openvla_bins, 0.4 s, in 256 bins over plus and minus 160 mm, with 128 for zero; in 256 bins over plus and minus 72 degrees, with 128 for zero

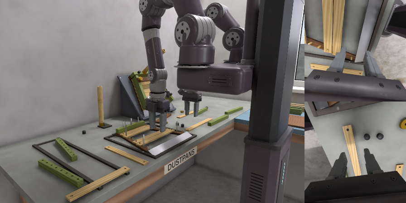R 218 68 1189, 1 98 20, -76 -12 64, 44. L 23 111 915, 0 98 21, 76 13 -63, 45. Base. Camera 388, 0 -98 -20

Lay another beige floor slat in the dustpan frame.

134 133 123 128 128 128 120 95 145 61 128 128 128 123 128 128 128
